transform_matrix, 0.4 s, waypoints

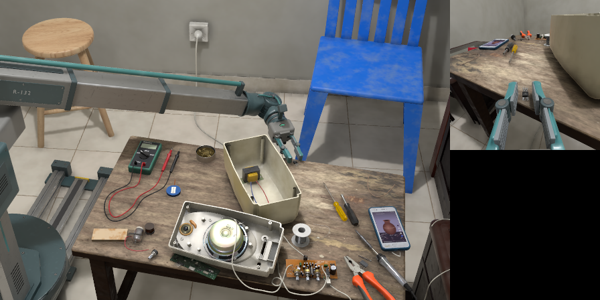R 375 -865 18, -86 -50 -14, -50 87 0, 22. Base. Camera -1118 -970 1283, 75 16 -64, 21 -98 0
matrix: -0.118 -0.500 -0.858 0.375 -0.072 0.866 -0.495 -0.865 0.990 0.003 -0.138 0.018; gripper: 0.022
base: 0.000 0.000 0.000

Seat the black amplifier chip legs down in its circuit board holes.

matrix: 0.000 -0.501 -0.866 0.377 0.001 0.866 -0.501 -0.863 1.000 -0.001 0.000 0.013
